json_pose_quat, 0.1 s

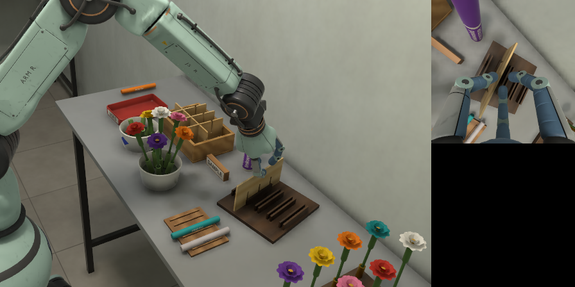R 487 -297 915, 46 0 -89, 1 -100 0, 22, tips 0 -19 146, 17 10 146, -17 9 147. Base. Camera -301 -831 1600, 62 55 -56, 70 -71 8
{"arm": {"position": [0.487, -0.297, 0.915], "rotation": [0.001, 0.972, 0.005, 0.235], "gripper": 0.022, "thumb": [0.000, -0.019, 0.146], "index": [0.017, 0.010, 0.146], "middle": [-0.017, 0.009, 0.147]}, "base": [0.000, 0.000, 0.000]}

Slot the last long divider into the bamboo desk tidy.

{"arm": {"position": [0.486, -0.297, 0.898], "gripper": 0.021, "thumb": [0.000, -0.017, 0.146], "index": [0.015, 0.009, 0.146], "middle": [-0.014, 0.008, 0.147]}}
